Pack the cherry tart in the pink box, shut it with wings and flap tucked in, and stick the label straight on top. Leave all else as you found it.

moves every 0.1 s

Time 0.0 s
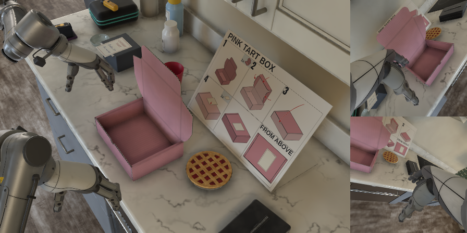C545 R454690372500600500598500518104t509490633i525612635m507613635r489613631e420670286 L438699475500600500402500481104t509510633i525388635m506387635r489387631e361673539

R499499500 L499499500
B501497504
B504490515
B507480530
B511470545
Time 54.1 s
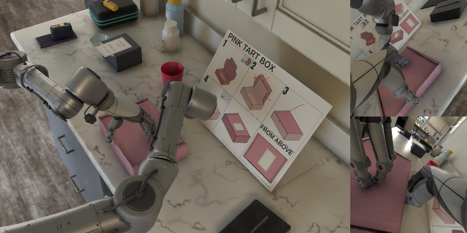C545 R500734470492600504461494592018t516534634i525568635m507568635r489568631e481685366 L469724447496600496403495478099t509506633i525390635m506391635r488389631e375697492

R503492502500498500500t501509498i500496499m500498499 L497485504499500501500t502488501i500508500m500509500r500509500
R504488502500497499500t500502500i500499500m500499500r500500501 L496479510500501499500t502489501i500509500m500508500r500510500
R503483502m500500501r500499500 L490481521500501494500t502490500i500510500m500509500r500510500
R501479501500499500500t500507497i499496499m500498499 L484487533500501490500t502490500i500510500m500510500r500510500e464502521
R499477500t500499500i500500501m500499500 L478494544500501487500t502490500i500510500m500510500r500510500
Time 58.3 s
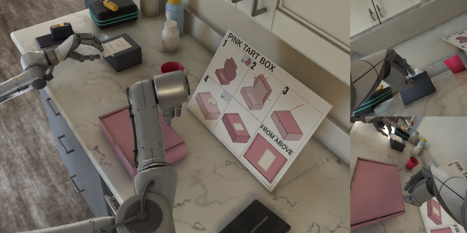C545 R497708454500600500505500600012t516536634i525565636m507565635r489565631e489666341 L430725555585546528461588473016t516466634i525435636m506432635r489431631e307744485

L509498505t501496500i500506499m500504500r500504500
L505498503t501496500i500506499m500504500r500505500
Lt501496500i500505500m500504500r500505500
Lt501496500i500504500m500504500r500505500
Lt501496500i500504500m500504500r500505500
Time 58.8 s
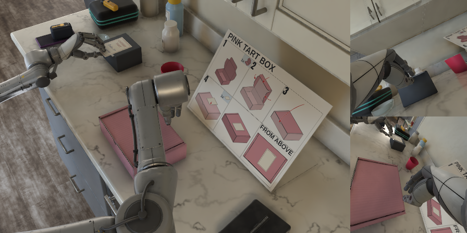C545 R497708454500600500505500600012t516536634i525565636m507565635r489565631e489666341 L432725556584546528461588473003t517460634i525442635m506439635r489439631e310742487

Lt501496500m500504500r500505500
Lt500501500i500500499m500504500r500505500
Lt500499500i500501500m501500500r500501500
Lt501494498i499503499m500500499r500502499
Lt501488496i499506498m500501499r500502499
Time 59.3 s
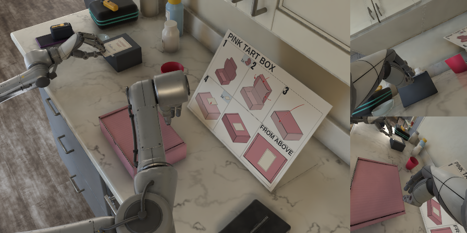C545 R497708454500600500505500600012t516536634i525565636m507565635r489565631e489666341 L432725556584545528461588473001t517459635i525444636m507440635r489441632e310743486

Lt501490497
Lt501491497
L499498498t501492497m500502499
L499495498t501492497
L498490497t501492498
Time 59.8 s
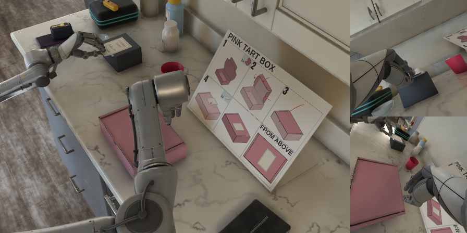C545 R497708454499600500505500600012t516536634i525565636m507565635r489565631e489666341 L432724556584546528461588473000t517457634i525444635m507441635r488442632e310742487

L496483496t500493498
L494475494t500493498r500502499
L494469493
L498468489
R500500499 L503470482501500499500
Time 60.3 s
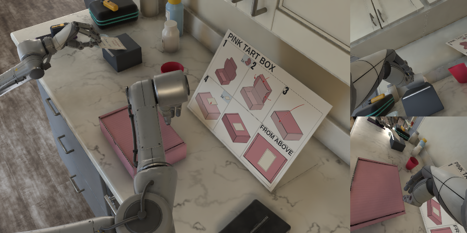C545 R497708454500600500505500600012t516536634i525565636m507565635r489565631e489666341 L430711553584546528461588473000t517456634i525444635m507441635r489444631e310742487

L509478470
L514486458501501499500t500495498
L517491450
L519494447500502499500
L519496446500502499500
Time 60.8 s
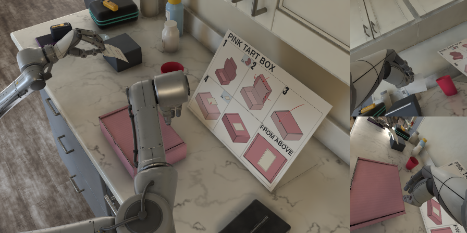C545 R497708454499600500505500600012t516536634i525565636m507565635r489565631e489666341 L438705530586544527462589474000t517456634i525445635m507441635r489444631e321753476

L519498446t500494498
L520499446501502499500t500494498
L520500446t500494498m499502499
L519501446501502499500t500495498
L519502447t500495498
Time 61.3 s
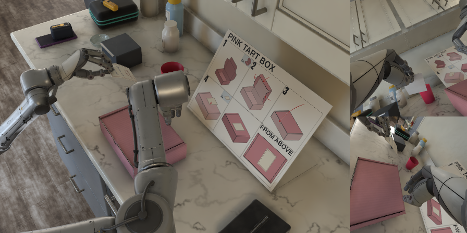C545 R497708454499600500505500600012t516536634i525565636m507565635r489565631e489666341 L447705505587543526463590476000t517456633i525445635m506441635r489444631e335763458

L519502447500502500500t500494498e519509470
L519502447500502500500t500494499e511505480
L519502447500502499500t499494499e507503487
L519502447500502499500t499494499e508502488
L519502448501502499500t499494498e509501490
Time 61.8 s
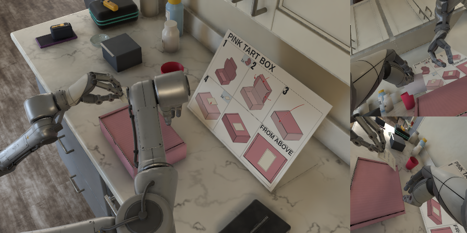C545 R497708454499600500505500600012t516536634i525565636m507565635r489565631e489666341 L459707474588542524463590477000t517456634i525445635m506441635r489444631e342767446

L519501448501502499500t499495498e510500492
L518502449t499495498e511499496
L516501453500502499500t499495498e511497500
L512501465t499494498e508496505
L508500477t499494498e506495507
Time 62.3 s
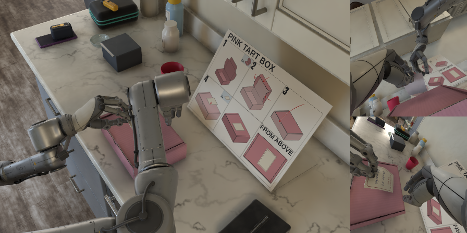C545 R497708454499600500505500600012t516536634i525565636m507565635r489565631e489666341 L467707452588541523464591479000t517456634i525445635m506441635r489444631e347766443

L503500489t499495498e503497506
L500500496500501500500t499495498e501499504
Lt499495498e500500503
L498499500500501500500t499494498
Lt499494499
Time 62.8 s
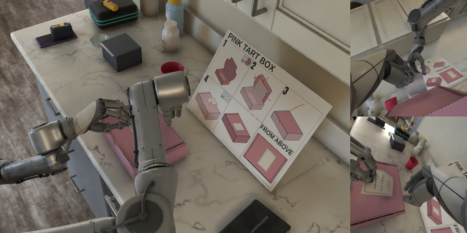C545 R497708454499600500505500600012t516536634i525565636m507565635r489565631e489666341 L468708450589541522463591479000t517457634i525445635m506441635r489444631e348766444

Lt499494499
Lt498494498
Lt498494498
L498499501t498495498
L498499502t498495498
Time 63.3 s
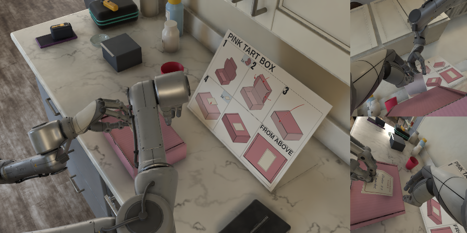C545 R497708454499600500505500600012t516536634i525565636m507565635r489565631e489666341 L468708450589541522463591479000t517457634i525445635m506441635r489444631e347766445

Lt498495498
Lt498494498
Lt498494498
Lt498494498
L499501500t498494498
L499505500t498494498e497500502
R498500500 L499509500t498495498e494500506
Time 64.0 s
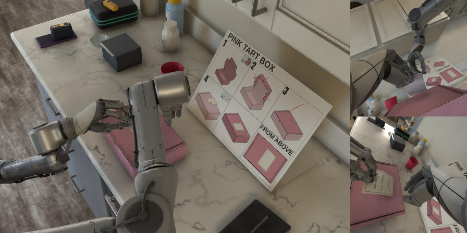C545 R497708454499600500505500600012t516536634i525565636m507565635r489565631e489666341 L468709450589541522463591479000t517457634i525445635m506441635r489444631e347766445

R497501501 L500513501t498495498e492499509
R494504504500500499500 L500515501t498495498e491499508
R490508508 L500514501t498494499e492500505
R487511510 L499514500t497494499e493501503
R486512510 L499513500t497494498e494502502
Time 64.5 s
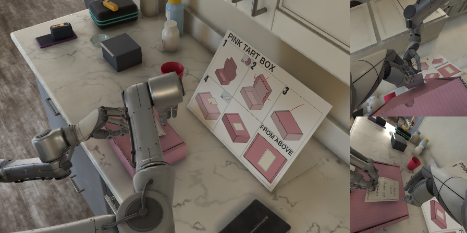C545 R493712457500600500505500600012t516536634i525565636m507565635r489565631e489668344 L468717451589541522463591479000t517457634i525445635m506441635r489444631e342766448

R487514510 L499511500t497494498e495501503
R487516509 L499508500t497494498i499505499e496499505
R488519507 L499505500t497494498i499505498e497499504
R489521504 Lt497494498
R492519502 Lt497494498
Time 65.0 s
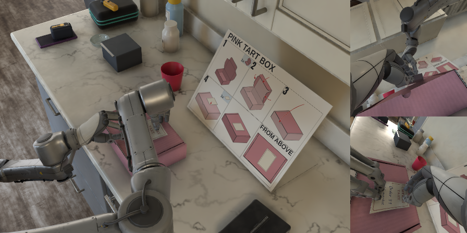C545 R488722461500600500505500600012t516536634i525565636m507565635r489565631e488673347 L468721451589541522463591479000t517457634i525445635m506441635r489444631e340766449

R495514501 Lt497494498
R497509500 Lt497494498
R498506499 Lt497494498
R498506498 Lt497494498i498506498
Lt497493498
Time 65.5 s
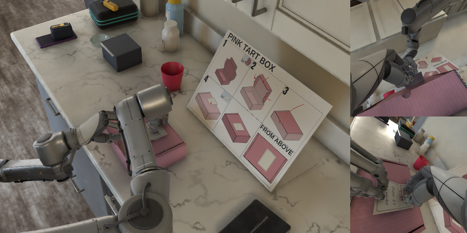C545 R487724461501600501505499600011t516537634i525564635m507565635r489565631e488675347 L468720451589541522464591479000t517457634i525444635m506442634r489444631e340766449

Lt497493498
Ri500502500 Lt497493498
Lt497493497
L500499500500500501500t499497499i499503499
Rm500500501 L501498501499500502500t500500501i500501500
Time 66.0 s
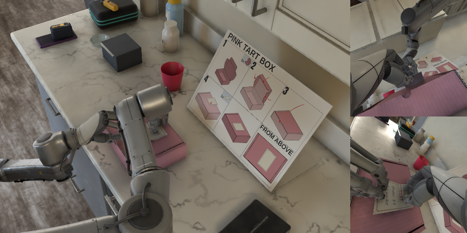C545 R487724461501600500504500600012t516537634i525565635m507565635r489565631e488675347 L468720451588542522463590479000t517457634i525444636m506443634r489444631e340766449

L503497502497500504500t500501500i500499500m500499500r500499500
R498505499t500504499i500499500m500499500 L505496503496500507500
Rt501509498i499496499m500498499 L505496503495500508500t500501499i500498500m500498500r500498500
R497505498t501509497 L504497503495500509500t500501500i500498500m500498500r500498500
Rt500507498 L503499502495500509500t499504500i500494500m500494500r500494500
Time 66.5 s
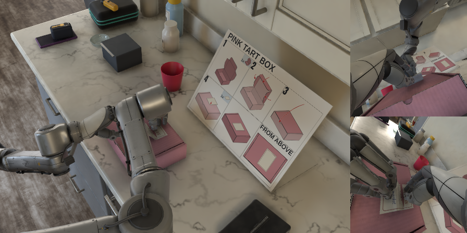C545 R487725461501600501505499600002t518545632i524562634m507563634r489565631e488675347 L471720452582554518452583472004t517461635i525442636m506439634r488441631e345761457

R498504497t499493502i501502501m500502501 L502500501495500510500t499507500i500491500m500491501r500492500
R498503497 L502500501495500509500t499507499m500490501r500493501
R497503497i502504502m500503502 L502499501495500509500t499506499m500496501e512487514
Rt499494502 L501500501496500507500m500501500
R497504498t499494501i501504501 L500499501498500505500m501503500r500499500
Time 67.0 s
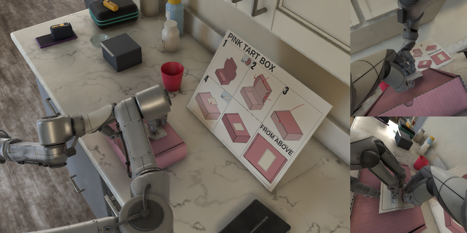C545 R486724461501600501505499600009t517539634i525563635m506564635r489565631e488675347 L472721452574566513440573466020t515469634i525433636m506431635r488433632e351755463

R497504498t499495501i501504501 L500499501498500503500t500499500i500502500m501500500r500501500
R497504498t499495501 L500499501499500503500t501489498i499507498m500501499r500504500
R497504498 L499500500499500502500t502481495i499510496m500503498
R497505498t499496501m500501501 L500500500499500502500t501487497i499505498m500503499
L501501500499500502500t499498500i500499500m500503499
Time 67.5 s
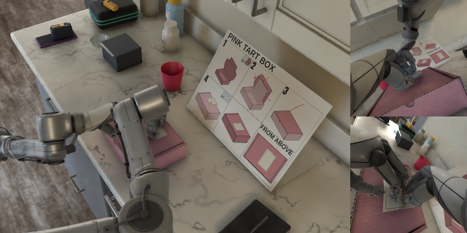C545 R485724460501600501505499600012t516536634i525565635m506565635r489565631e488675346 L471720452571570511437569464009t517460632i524438634m507430635r488437632e353753465

R497505498i500502501m500501501 L501501501499500502500t499502501
L501502501499500502500t499501500
L501501501499500502500
R497505498 Lt500498499
Lt500498500
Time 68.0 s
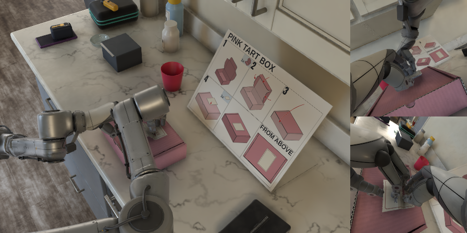C545 R485724460501600501505499600012t516537634i525565636m506565636r489565631e488675346 L472720452569571511436568464012t516463633i524438634m507431634r488437631e354752466

Ri500501500 Lt500498500
Lt500498500
Lt500497499
Lt500497499
Lt500497499
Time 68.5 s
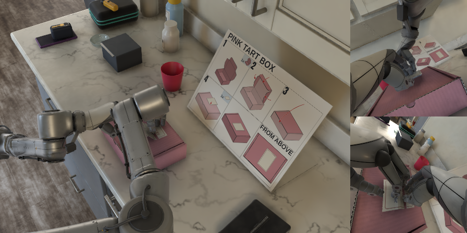C545 R485724460501600501505499600012t516537634i525566636m506565636r489565631e488675346 L472720453569571511436568464013t516464633i524438634m507431634r488437631e354752466

Ri500500501 Lt500498500
Ri500499500 Lt500498500
Rm501500500 Lt500498499
Lt500497499
Rt499495501 Lt500497499
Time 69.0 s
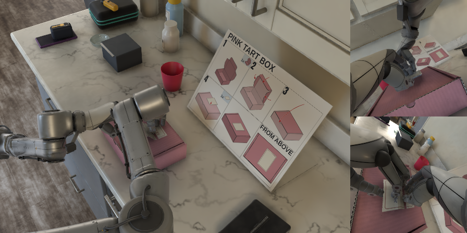C545 R485724460501600501505499600012t516537634i525565636m507565635r489565631e488675346 L472720453569571511436568464013t516464633i524438634m507431634r488437631e354752466

Lt500498500
Lt500498500
hold
Lt500497499
Rm499501500 Lt500497499
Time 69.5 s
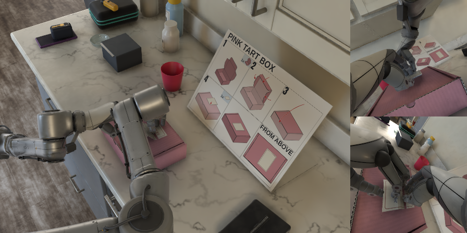C545 R485724460501600501505499600012t516537634i525565636m507565635r489565631e488675346 L472720453569571511436568464013t516464633i524438634m507431634r488437631e354752466

Ri500499499 Lt500497499
Ri500498499m499500500 Lt500498499
Lt500498500
Ri500500501 L501502500499499501500t500498500
Rm501500500 L501502500498499503500
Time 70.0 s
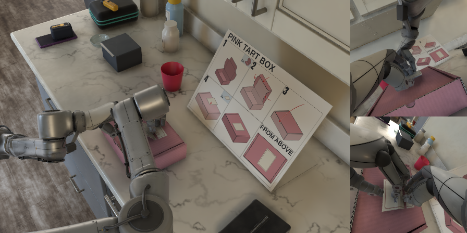C545 R485724460501600500505500600011t516537634i525564635m506565635r489565631e488675346 L472720452569572511435567463013t516465634i524438634m507432634r488437631e354752465

Ri500501500 L501502501496500505500t500497499
L503502502495500508500t500496499
Rt499494501 L504503502494500509500t500496499
L503504502495500509500t500496499m499500501
Rt499493502 L503505502496500507500t500495499
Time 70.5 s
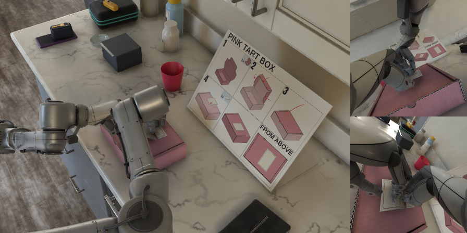C545 R485724460501600500505500600011t516537634i525564635m507565635r489565631e488675346 L471720452559580505428556459016t516467634i524438634m507433633r488437631e359748468

Rm499500501 Lt500494499
Lt500493498m500499502
Lt501493498
Lt501493498
Rt499492501 Lt500493499
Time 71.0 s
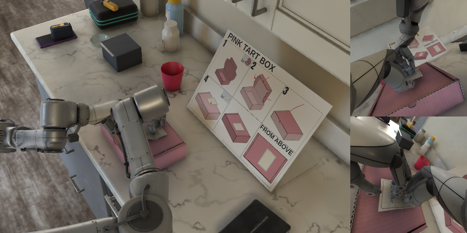C545 R485724460501600500504500600011t516537634i525565635m506564635r489565631e488675346 L472721453558582504427554458016t516468634i524438634m506433633r488437631e360747468

Lt501492499
Lt501491498i500501500m500500501
Rm501501500 Lt501489498i500502500
Rt499492502 Lt501489497
Rm501502500 Lt501488497i500502499m500501501
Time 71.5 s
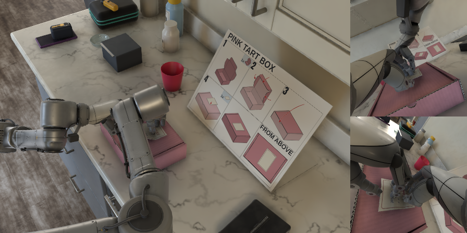C545 R485724460501600500504500600011t516537634i525565635m507564635r489565631e488675346 L471721453558582504427554458012t516465633i524440634m507433633r488437631e360747468

Lt501488497i500502499
Lt501489497
Rm499500500 Lt500489497i499502499m500502500
Lt500489497i499503499m500503500r500501500
Lt500489497i499504499
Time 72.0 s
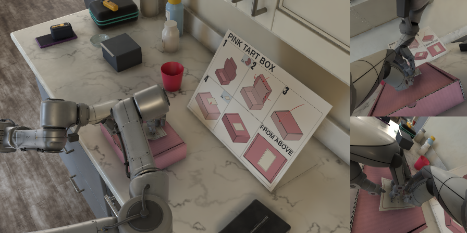C545 R485724460501600500504500600012t516537634i525565635m506565635r489565631e488675346 L471721453558582504427554458005t517459631i524441633m507434634r488438631e360747468

Lt500489497i500505498m500503499
Lt500491498m500503499r500501500
Rt498491502 Lt499495499i500504499
Lt499497500i499502500m500501500
Lt498501501i500500501m500499501r500501500
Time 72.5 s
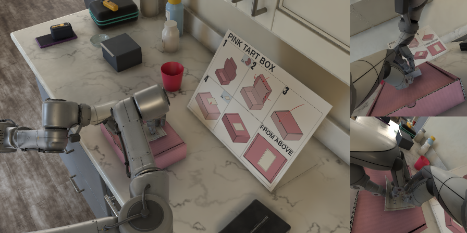C545 R485724460501600500504500600013t516536635i525565635m506565635r489565631e488675346 L472722453557582504426553458000t518456632i524443633m507437633r489439631e360748468

Lt498505502i500497502m500498502
Li501496501m500498501r500501500
Lt499506502i501493501m500499501r500495500
Lt499507502i501493501m500498501r500493500
Lt499506501i500495501
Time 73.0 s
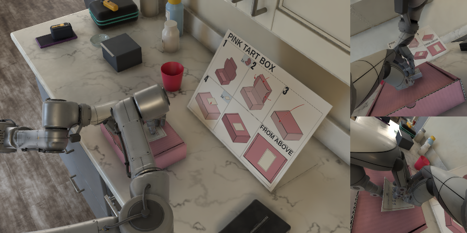C545 R485724460501600500505500600013t516536635i525565635m506565635r489565631e488675346 L472722453557582504427553458014t516465635i525434635m507434635r489434631e360748468

R498504498t499492501 L499500499501500499500t500501500i500503500m500503500r500505500
R499501498 L498500499502500497500t500498500m500506500r500505500e495502502
R501498496 L497501499503500495500i500505500r500506500
R505494492t499494501 L496502499503500494500t500499500i500504500m500506500r500506500
R512492486t500498501 L496501498503500494500i500504501m500506500
